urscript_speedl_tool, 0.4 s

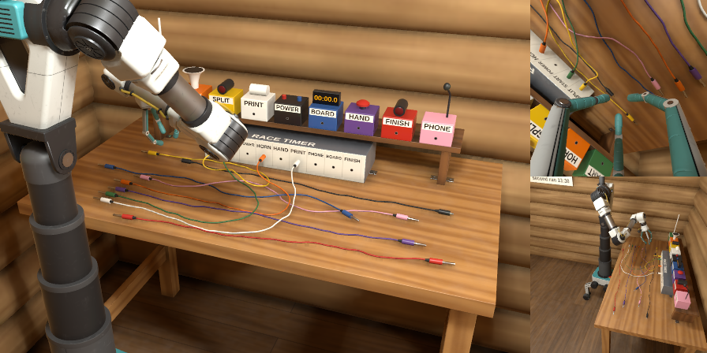R -302 721 1611, 14 92 36, -99 12 8, 39, tips 0 -26 200, 23 13 199, -23 13 200. Base. Camera 856, 0 47 88, 100 1 0

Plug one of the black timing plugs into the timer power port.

speedl(in_tool([-0.024, -0.019, 0.048, -0.21, 0.00, -0.63]), a=5)
rq_move(198)
set_thumb([0.000, 0.000, 0.000])
set_index([0.000, 0.000, 0.000])
set_middle([0.000, 0.000, 0.000])
set_base([0.000, 0.000, 0.000])
